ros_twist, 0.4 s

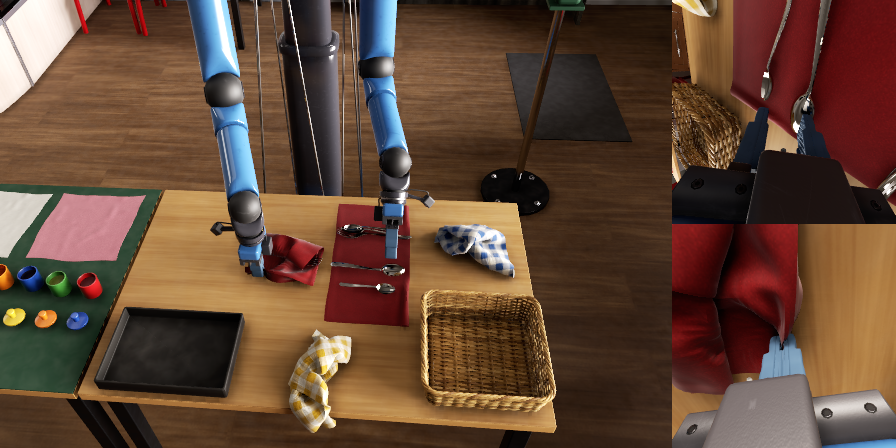R 533 -62 14, 1 1 -100, 100 0 1, 3. L 487 271 57, 65 0 -76, -76 0 -65, 34. Base. Camera 1457 268 1156, -69 -9 -72, -10 99 -3

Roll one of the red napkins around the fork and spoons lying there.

right_twist: {linear: {x: 0.000, y: 0.000, z: 0.000}, angular: {x: 0.00, y: 0.00, z: 0.00}}
right_gripper: {position: 0.000}
left_twist: {linear: {x: -0.010, y: -0.085, z: 0.039}, angular: {x: -0.01, y: 0.57, z: 0.00}}
left_gripper: {position: 0.038}
cmd_vel: {linear: {x: 0.000, y: 0.000}, angular: {z: 0.000}}
